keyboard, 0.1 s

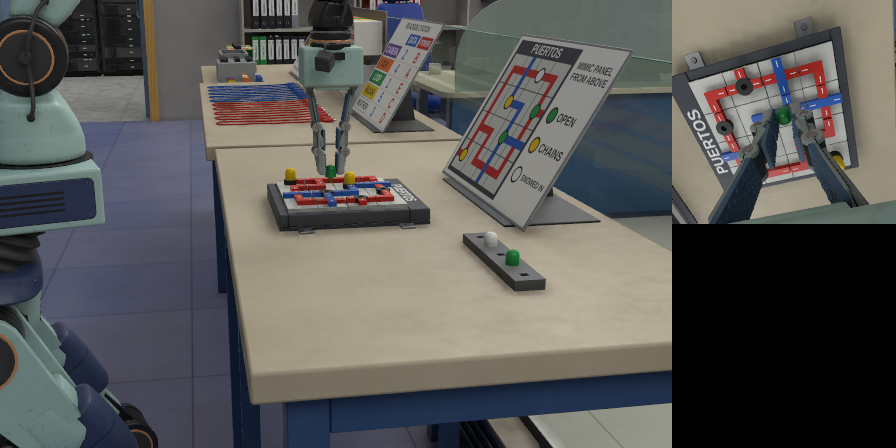R -10 275 1343, -1 100 -1, -99 -1 -16, 16. Base. Camera 1217, 0 27 96, 100 0 0

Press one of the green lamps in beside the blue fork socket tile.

> a2 f3 w2 x8
